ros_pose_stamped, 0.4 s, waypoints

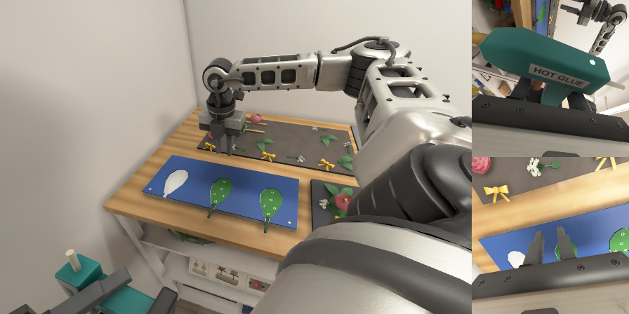R 434 -353 939, 2 -3 -100, -89 -46 0, 24. L 265 -16 979, 0 -98 -17, 0 -17 98, 53. Base. Head -46 40. Camera 100 -61 1285, 54 -55 -64, -71 -70 0
right_pose: {position: {x: 0.4338, y: -0.3532, z: 0.9389}, orientation: {x: 0.854, y: -0.520, z: 0.017, w: 0.008}}
right_gripper: {position: 0.0237}
left_pose: {position: {x: 0.2650, y: -0.0158, z: 0.9795}, orientation: {x: 0.766, y: 0.001, z: -0.001, w: 0.643}}
left_gripper: {position: 0.0527}
base: {forward: 0.0000, left: 0.0000, turn_left: 0.000}
head: {pan: -0.796, tilt: 0.699}

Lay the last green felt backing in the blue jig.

right_pose: {position: {x: 0.5158, y: -0.4694, z: 0.9379}, orientation: {x: 0.849, y: -0.526, z: 0.037, w: 0.020}}
left_pose: {position: {x: 0.2649, y: -0.0158, z: 0.9794}, orientation: {x: 0.766, y: 0.001, z: -0.002, w: 0.643}}
left_gripper: {position: 0.0506}
